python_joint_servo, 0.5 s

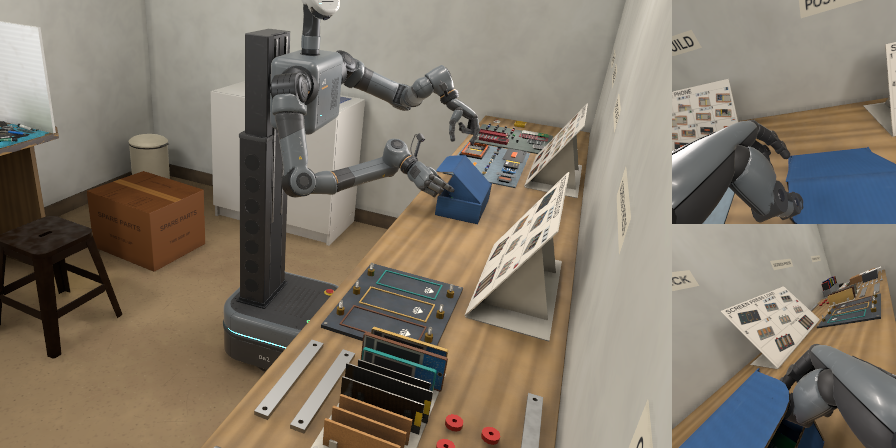R joints 13 23 -43 106 -41 -80 148, 603 -143 915, 85 22 -47, 26 -97 2, 0, tips 17 37 124, 24 53 125, 6 45 63, -14 43 56. L joints 51 44 -43 117 39 -89 90, 601 51 1032, 7 -36 -93, -95 -30 4, 31, tips 17 -14 124, 26 -78 125, 6 -44 75, -13 -40 67. Torso joints 631. Base. Camera 802 -1878 1574, -28 86 -43, 94 34 7
right.servo_j([0.219, 0.409, -0.747, 1.858, -0.707, -1.391, 2.586])
right.gripper.move(0.000)
right.move_thumb(0.017, 0.037, 0.124)
right.move_index(0.024, 0.053, 0.125)
right.move_middle(0.006, 0.045, 0.063)
right.move_ring(-0.014, 0.043, 0.056)
left.servo_j([0.888, 0.766, -0.747, 2.047, 0.673, -1.549, 1.571])
left.gripper.move(0.031)
left.move_thumb(0.017, -0.014, 0.124)
left.move_index(0.026, -0.078, 0.125)
left.move_middle(0.006, -0.044, 0.075)
left.move_ring(-0.013, -0.040, 0.067)
torso.move(0.631)
base.move(0.000, 0.000, 0.000)

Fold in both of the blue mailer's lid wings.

right.servo_j([0.218, 0.411, -0.747, 1.855, -0.707, -1.387, 2.587])
right.move_thumb(0.018, 0.045, 0.121)
right.move_index(0.023, 0.045, 0.121)
right.move_ring(-0.013, 0.043, 0.056)
left.servo_j([1.193, 0.479, -0.920, 1.645, 0.828, -1.610, 1.319])
left.move_thumb(0.017, -0.013, 0.123)
left.move_ring(-0.013, -0.040, 0.066)
torso.move(0.632)
